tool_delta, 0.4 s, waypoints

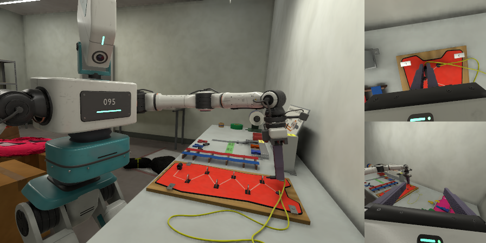R -314 -47 268, 97 12 20, 20 3 -98, 128. L 345 272 654, 16 98 -9, -31 -4 -95, 11. Base. Camera 1131, 1 16 99, 100 -5 0

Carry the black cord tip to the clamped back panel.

R500500500 L486481518502491500490
